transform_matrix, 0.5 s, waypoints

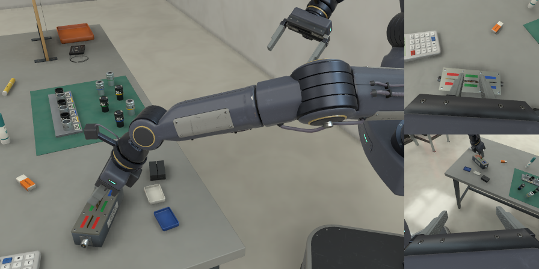R 393 -57 260, 44 60 -67, 88 -45 17, 110. L 772 388 82, 60 5 -80, 9 -100 0, 34. Camera 414 952 641, 18 -82 -55, -98 -21 0
right matrix: 0.203 0.876 0.438 0.393 0.659 -0.453 0.601 -0.057 0.724 0.166 -0.669 0.260; gripper: 0.110
left matrix: 0.797 0.088 0.598 0.772 0.072 -0.996 0.050 0.388 0.600 0.004 -0.800 0.082; gripper: 0.034

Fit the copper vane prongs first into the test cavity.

right matrix: 0.202 0.876 0.438 0.393 0.659 -0.453 0.601 -0.057 0.725 0.167 -0.668 0.260
left matrix: 0.799 0.079 0.596 0.776 0.060 -0.997 0.051 0.386 0.598 -0.005 -0.801 0.079; gripper: 0.023
